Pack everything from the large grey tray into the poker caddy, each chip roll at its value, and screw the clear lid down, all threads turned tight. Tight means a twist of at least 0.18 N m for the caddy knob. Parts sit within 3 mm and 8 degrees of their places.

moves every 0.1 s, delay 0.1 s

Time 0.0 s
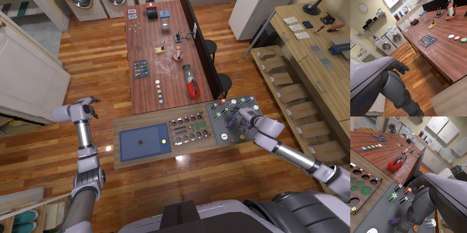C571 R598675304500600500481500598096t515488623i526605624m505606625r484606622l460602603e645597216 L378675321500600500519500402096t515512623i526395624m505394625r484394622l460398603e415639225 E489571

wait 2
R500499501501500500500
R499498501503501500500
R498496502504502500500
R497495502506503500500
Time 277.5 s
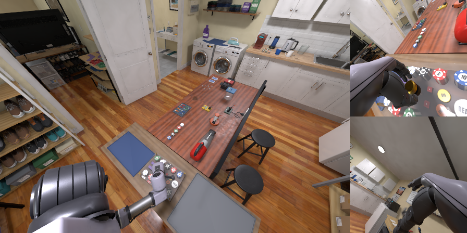C549 R564642199576547545541412524096t515488623i526605624m505606625r484606622l460602603e479624103 L475720318501600500531500405043t515482624i523424626m505424626r489460566l473462560e422653242 E559548

L499500500
hold
Lt500498500i500502500m500502500
Lt500495500i499505500m500505500
Lt500495500i499505500m500505500
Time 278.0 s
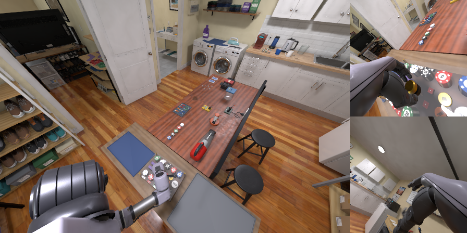C549 R564642199576547545541412524096t515488623i526605624m505606625r484606622l460602603e479624103 L475720318500600500535500406039t515480625i523426626m505426626r489460566l473462560e423653242 E559548

Lt500495500i499506500m500505500
Lt500496500i499506500m500506500
Lt500496500i499506500m500506500
Lt500500499i500503500m500506500
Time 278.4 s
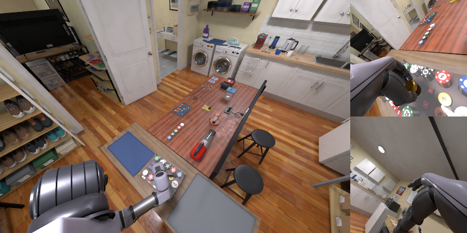C549 R564642199576547545541412524096t515488623i526605624m505606625r484606622l460602603e479624103 L475720318500600500535500406028t515476625i522432626m505433626r489460566l473462560e423653242 E559548

Lt500496499i500503499m500502499
Lt501489497i500506498m500504497r500500498l500500498
Lt501482496i499508498m500507497r500500497
L500500500500502500500t502482496i499509498m500508497l500500497
L501500500500515500500r500500497
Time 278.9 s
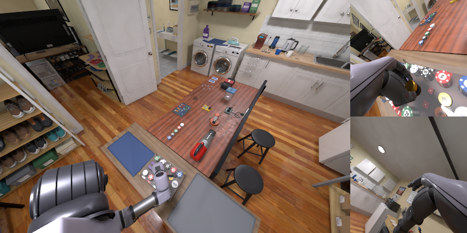C549 R564642199576547545541412524096t515488623i526605624m505606625r484606622l460602603e479624103 L475720318500600500534500406026t515474624i522433626m505434625r489460563l473462557e423653242 E559548

L501500500500530500500i499510497r500500497l500500498
L500500500500543500500l500500498
L500500500499549499500r500500497l500500498
L500500500499551499500
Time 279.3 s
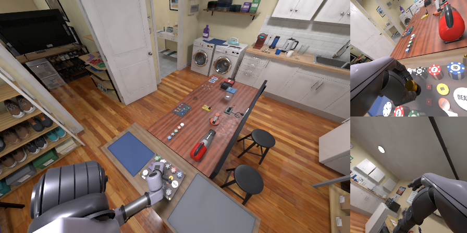C549 R564643199576547545541412524096t515488623i526605624m505606625r484606622l460602603e479624103 L475720318499600500482500402026t515474624i522433625m505434625r489460560l473462555e410649244 E559548

L500500500500553499500r500499497l500499498
L500500500500553499500
L500500500500553499500
L500500500499552500500i499509498r500499499l500499498
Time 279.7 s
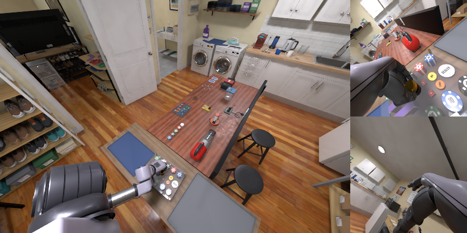C549 R564643199576547545541412524096t515488623i526605624m505606625r484606622l460602603e479624103 L475720318500600501415500448026t515474624i522433625m505434625r488459557l473461553e395643258 E559548

L500500500499553500500
L500500499499551500500
L500500499499552500500t501483495r500499499l500499499
L500500499498553500500
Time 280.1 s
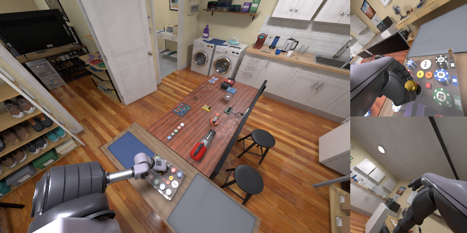C549 R564643199576547545541412524096t515488623i526605624m505606625r484606622l460602603e479624103 L475720317500600501400500508026t515474624i522433625m505434625r488458556l472460551e389637283 E559548

L500500500498553500500
L500500500498552500500
L500500500499553501500
L500500500499553501500
